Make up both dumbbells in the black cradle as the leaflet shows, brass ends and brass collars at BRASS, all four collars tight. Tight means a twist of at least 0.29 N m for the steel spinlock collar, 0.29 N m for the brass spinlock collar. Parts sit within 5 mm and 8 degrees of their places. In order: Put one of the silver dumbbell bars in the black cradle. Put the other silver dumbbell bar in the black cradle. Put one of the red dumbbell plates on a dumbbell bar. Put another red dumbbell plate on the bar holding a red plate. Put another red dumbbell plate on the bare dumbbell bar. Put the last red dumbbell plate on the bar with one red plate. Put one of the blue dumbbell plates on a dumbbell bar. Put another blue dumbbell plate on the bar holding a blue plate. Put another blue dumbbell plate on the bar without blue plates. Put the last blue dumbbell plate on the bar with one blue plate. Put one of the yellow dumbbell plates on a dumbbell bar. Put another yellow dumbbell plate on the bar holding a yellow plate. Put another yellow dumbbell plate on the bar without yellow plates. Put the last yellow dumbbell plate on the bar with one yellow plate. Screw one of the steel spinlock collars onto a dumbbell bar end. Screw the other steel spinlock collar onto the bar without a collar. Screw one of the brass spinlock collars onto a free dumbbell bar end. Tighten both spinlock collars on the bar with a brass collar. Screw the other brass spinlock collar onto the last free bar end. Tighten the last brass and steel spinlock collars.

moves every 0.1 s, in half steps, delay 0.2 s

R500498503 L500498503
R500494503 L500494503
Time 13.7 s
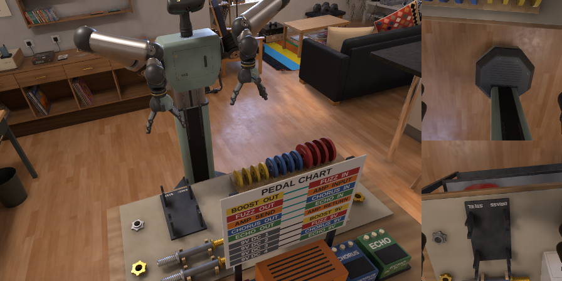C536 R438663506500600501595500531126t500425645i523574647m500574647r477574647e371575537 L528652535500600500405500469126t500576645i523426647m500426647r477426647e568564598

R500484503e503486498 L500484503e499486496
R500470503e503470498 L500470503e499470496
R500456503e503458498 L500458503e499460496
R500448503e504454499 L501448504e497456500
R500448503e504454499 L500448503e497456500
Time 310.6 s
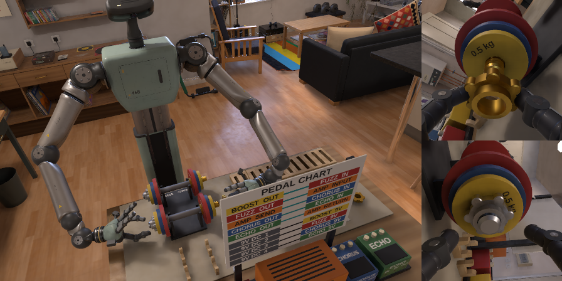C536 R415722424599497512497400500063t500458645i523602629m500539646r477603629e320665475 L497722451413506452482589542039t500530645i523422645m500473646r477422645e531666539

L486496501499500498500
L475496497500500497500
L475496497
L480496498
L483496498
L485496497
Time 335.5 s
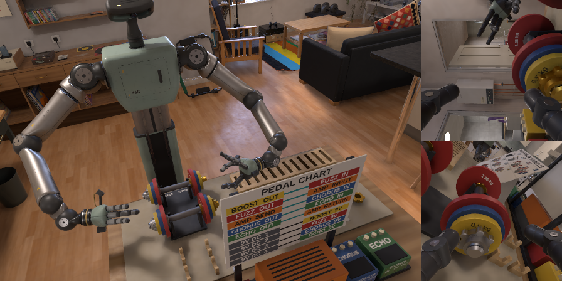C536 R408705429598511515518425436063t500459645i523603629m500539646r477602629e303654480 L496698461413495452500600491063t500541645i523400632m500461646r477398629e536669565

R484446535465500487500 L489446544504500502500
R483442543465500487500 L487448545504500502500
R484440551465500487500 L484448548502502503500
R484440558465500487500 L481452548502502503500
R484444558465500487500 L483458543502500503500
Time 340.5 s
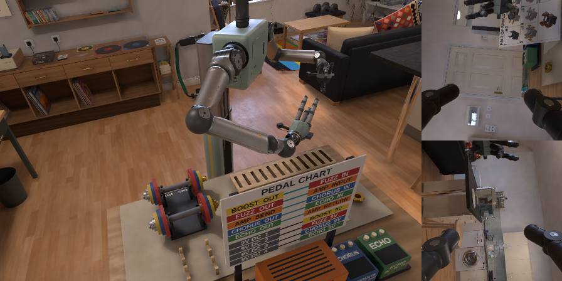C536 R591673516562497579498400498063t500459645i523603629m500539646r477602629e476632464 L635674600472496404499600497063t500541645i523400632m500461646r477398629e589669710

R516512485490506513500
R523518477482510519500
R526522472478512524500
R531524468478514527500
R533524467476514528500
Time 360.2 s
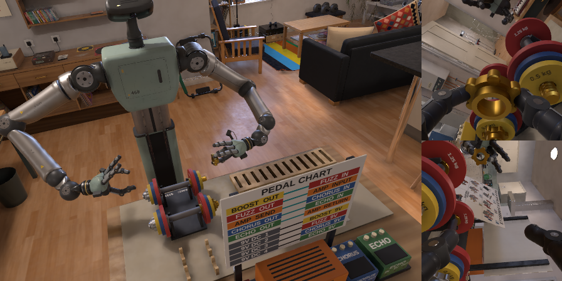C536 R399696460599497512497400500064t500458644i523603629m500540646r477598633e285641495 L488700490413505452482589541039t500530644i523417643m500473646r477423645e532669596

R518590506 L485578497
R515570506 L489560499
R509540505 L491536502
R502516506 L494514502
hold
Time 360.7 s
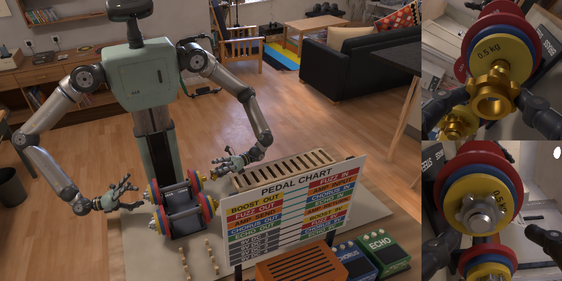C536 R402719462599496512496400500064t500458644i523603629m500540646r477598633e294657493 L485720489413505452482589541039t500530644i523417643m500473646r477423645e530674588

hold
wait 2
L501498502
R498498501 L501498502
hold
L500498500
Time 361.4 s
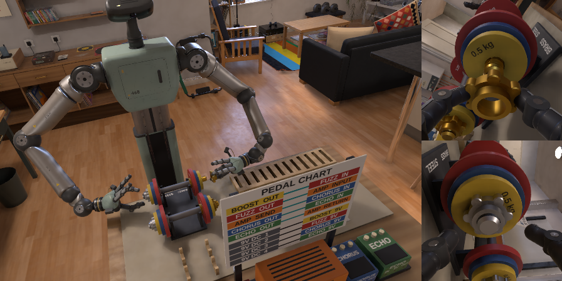C536 R402721462599497512497400500064t500458644i523603629m500540646r477598633e295658493 L484722489413506452483589542039t500530644i523417643m500473646r477423645e530675587

hold
hold
L483496501
L470496498
R498498501 L469496496
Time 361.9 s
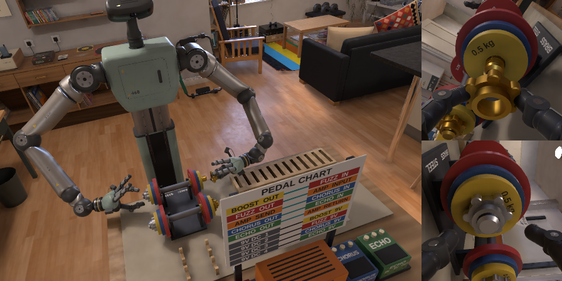C536 R402721462599497512497400500064t500458644i523603629m500540647r477598633e295658493 L484722489413506452483589542039t500530644i523417643m500473646r477423645e530675586

L479496496
L485498497502500499500
L486500498
L486498498
L486498498496500498500
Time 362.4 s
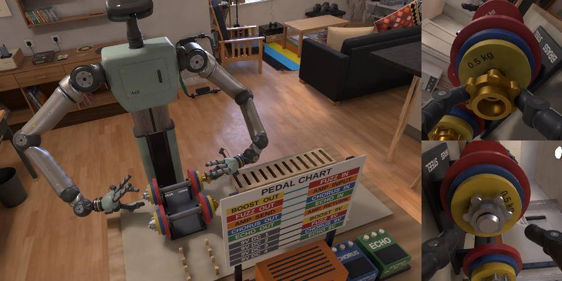C536 R402721462599497512497400500064t500458644i523603629m500540647r477598633e295658493 L478721488413506452483589542039t500530644i523417643m500473646r477423645e527677587

L487498500484500495500
L487498500470500491500
L488500501463500488500
L488500501463500488500
L488498501463500488500
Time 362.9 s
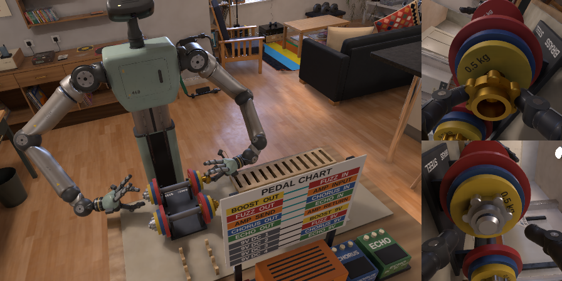C536 R402721462599497512497400500064t500458644i523603629m500540646r477598633e295658492 L477722487413504451488595529039t500529644i523417643m500473646r477423645e527677588

L490498500462500487500
L490500500462502487500
L488498501460502488500
L488498501463500488500
L488498501466500489500
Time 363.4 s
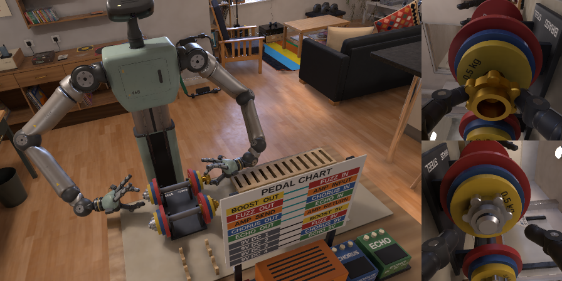C536 R402721462599497512497400500064t500458644i523603629m500540647r477598633e295658492 L477722487413497451499600495039t500529644i523417643m500473646r477423645e528677585

L488498501477500493500
hold
hold
L498496504
L505496506
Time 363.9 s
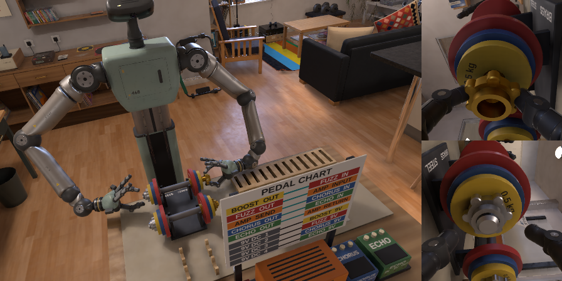C536 R402721462599497512497400500064t500458644i523603629m500540647r477598633e295658493 L477722487413492452506597475039t500529644i523417643m500473646r477423645e530676583

hold
L504498505
hold
hold
Lt500487497m500519494
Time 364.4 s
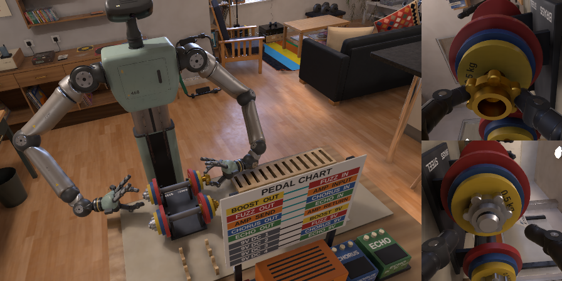C536 R402721462599496512496400500064t500458644i523603629m500540646r477598633e295658493 L477722487413492452505597475039t500530644i523417643m500474646r477423645e530675583

Lt500501500m500501500
L504496505m500499500
hold
Lt500499500m500499500
Lt500499500i500499499m500499500r500498499
Lt500503500i500498499m500494500r500497499
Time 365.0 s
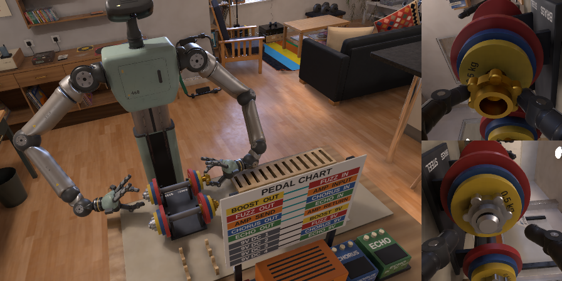C536 R402721462599497512497400500064t500458644i523603629m500540647r477598633e295658492 L478722488413492452505597474044t500533645i523417643m500472646r477423645e530675583

Lt500508499i500489493m500491500r500486493
Lt500513499i500487492m500488500r500483491
Lt500511500i500486490m500490500r500484490
Lt500505500i500491493r500489492
Li500494495r500495496
Li500497497r500496497
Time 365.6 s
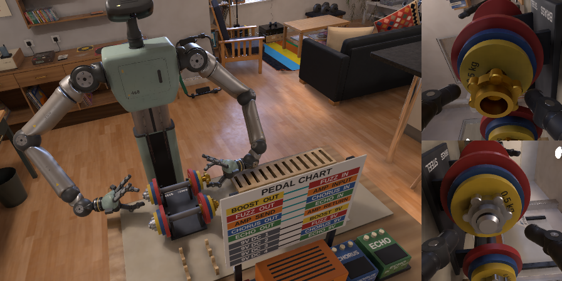C536 R402721462599497512497400500064t500458644i523603629m500540646r477598633e295658492 L478722488413492452505597474065t500543644i523404635m500460646r477405636e530675583

Li500497497r500496496
hold
Li500496496r500496496
L498496501i500496496r500496496
L497492502r500496496
L497492502
L497492502
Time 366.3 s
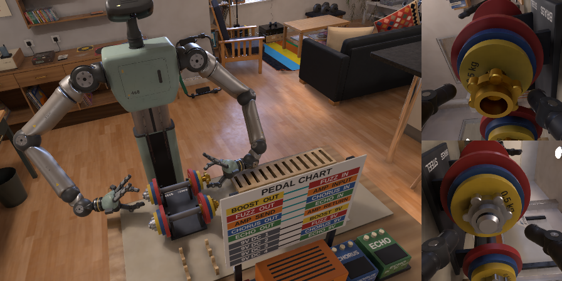C536 R402721462599497512497400500064t500458644i523603629m500540647r477598633e295658492 L478721488413492452505597474069t500545644i523400632m500458646r477401632e530675583

L498492501
L500490503
L500490503r500496496
L497490502
L499484493501502502500
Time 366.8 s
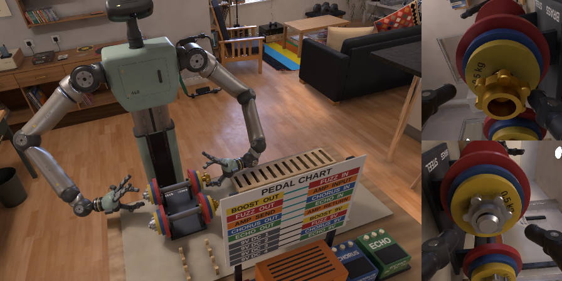C536 R402721462599497512497400500064t500458644i523603629m500540647r477598633e295658492 L477719488413492452505597474069t500545644i523400632m500458646r477401633e530675585

L506474475504502502500t500499501
L508462468504500502500r500496496e496506485
L504454479504500502500t500495501
L497452500504500502500t500494500
L490452520504500502500t500493500
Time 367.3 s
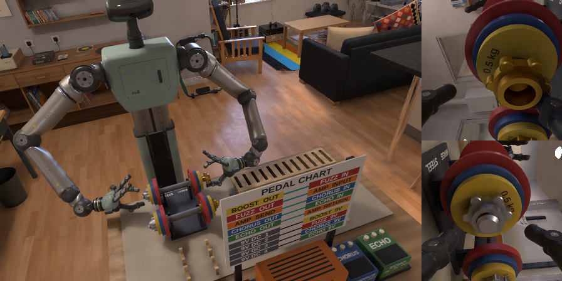C536 R402721462599497512497400500064t500458644i523603629m500540647r477598633e295658493 L478716484412493453505597477074t500549645i523400632m500458646r477402633e530675583

L485464539505500504500t500492500r500496496
L479482552508502504500t500493500
L478504553508502504500
L481522548508500504500t500501500
L486536534507500502500t500504500r500494494
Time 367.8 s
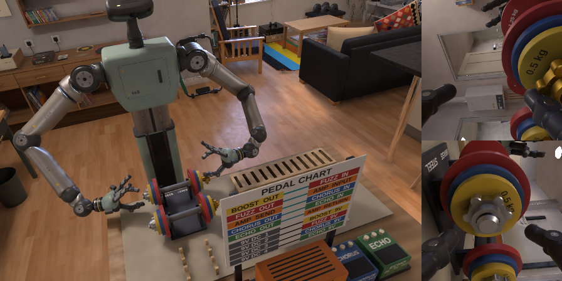C536 R402721462599496512496400500064t500458644i523603629m500540647r477598633e295658492 L477704487412493452503598480064t500540645i523400632m500458646r477402633e530673592

L491546517507500502500t500506500
L497550500t500508500r500496496
L506546478504500502500t500511500r500496496
L512534460506500501500t500512500
L515518448t500510500r500496496
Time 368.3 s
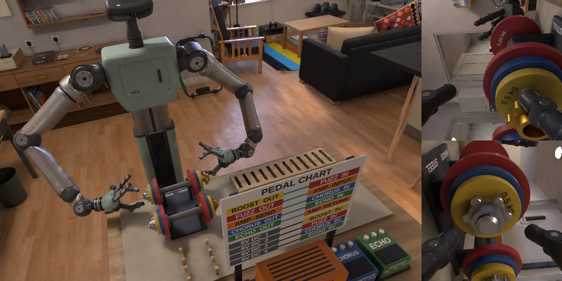C536 R402721462599497512496400500064t500458644i523603629m500540647r477598633e295658492 L473713495412494452501599486061t500536644i523400632m500458646r477401632e528674595

L515498448503498500500t500505500
L513478455503500500500t500501501
L507464469503500500500t500499501
L503454485504500502500t500496501r500496496
L498452504504500502500t500494500
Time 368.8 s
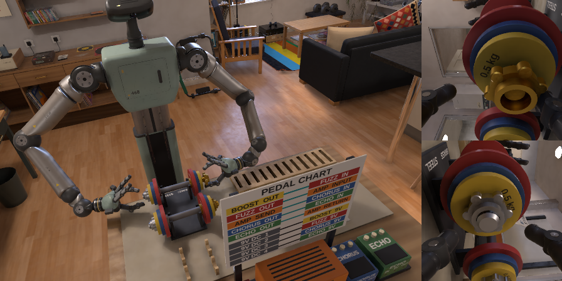C536 R402721462599497512497400500064t500458644i523603629m500540647r477598633e295658492 L477716483413495452499600491076t500551645i523400632m500458646r477402633e529677583

L490454523504500502500t500490500
L482466539507500502500t500489500
L477484556508502504500t500491500r500494494
L476506557508500504500
L480524546508500504500r500496496
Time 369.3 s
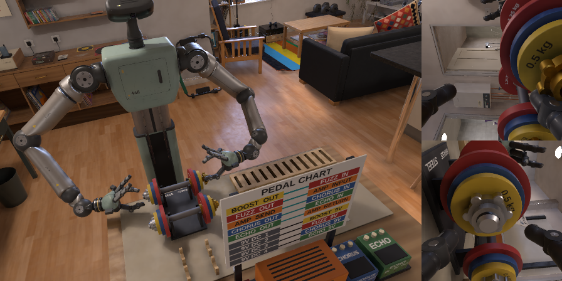C536 R402721462599497512497400500064t500458644i523603629m500540647r477598633e295658492 L477705481413496451499600492072t500547645i523400632m500458646r477402633e529675589

L486538531508500504500t500503500r500496496
L494548515507500502500t500506500
L499552496507500502500t500508501r500496496
L508548474506500501500t500511501
L512534457503500500500t500511501
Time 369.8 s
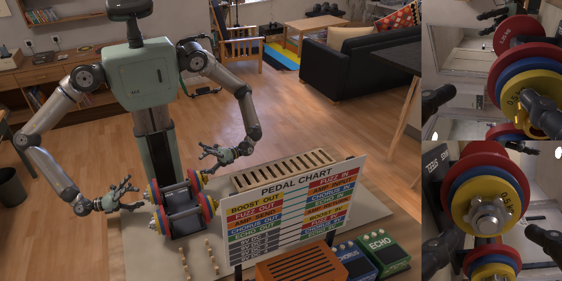C536 R402721462599497512497400500064t500458644i523603629m500540647r477598633e295658493 L473709493413497451497600499061t500536644i523400632m500458646r477402633e527674596

L515514448503500500500t500508500
L514494449503500500500r500496496
L512478457503498500500
L509464473503500500500t500497500
L503454488506500501500t500495500
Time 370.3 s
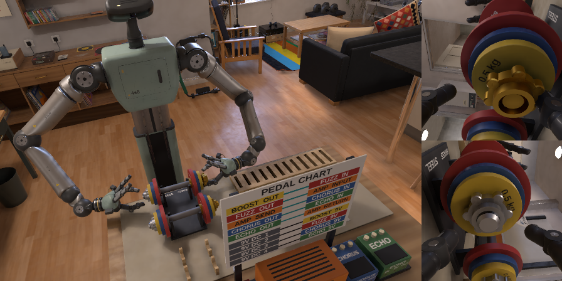C536 R402721462599497512497400500064t500458644i523603629m500540647r477598633e295658492 L475717483413498451495600504075t500551645i523400632m500458646r477402633e527678584

L499458498t500492500r500496496
Lt500489500
L496494508t500490500
Lt500492500
Lr500496496
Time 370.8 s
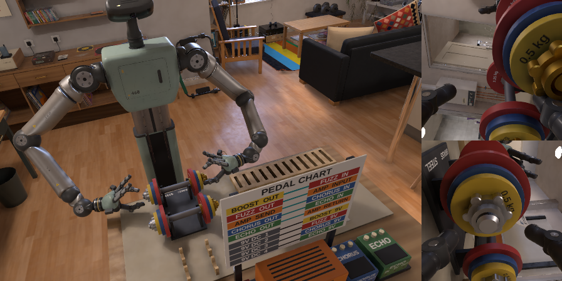C536 R402721462599497512497400500064t500458644i523603629m500540647r477598633e295658493 L477708477413499451495600507075t500550645i523400632m500458646r477402633e528677584

hold
hold
L492486519504500502500
L486474534505500504500t500499500
L481480548507502502500t500501501r500496496
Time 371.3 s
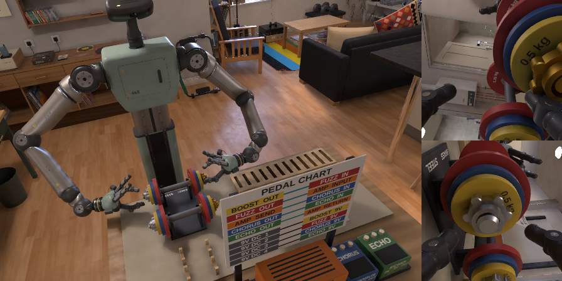C536 R402721462599497512497400500064t500458644i523603629m500540647r477598633e295658493 L477708478413499451495600507067t500542645i523400632m500458646r477403634e528677584

L481496553507500502500t500503501
L481516548507500502500t500505501
L484534538505500504500t500506500
L489546521505500504500t500508500
L496554505507500502500t500511500r500496497
